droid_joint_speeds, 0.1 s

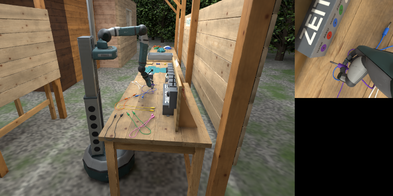R joints -15 77 110 -34 134, 512 133 911, 60 60 -52, -7 -61 -79, 2, tips 18 34 106, 18 58 108, 6 45 63. Torso joints 937. Base. Camera 199 -1582 1509, 13 91 -39, 99 -14 1

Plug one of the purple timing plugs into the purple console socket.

[0.12, 0.24, -0.40, 0.18, 0.15, 1.00, 0.000, 0.000, 0.000, 0.000, 0.000, 0.000, 0.000, 0.000, 0.000, 0.000, 0.000, 0.000, 0.00]
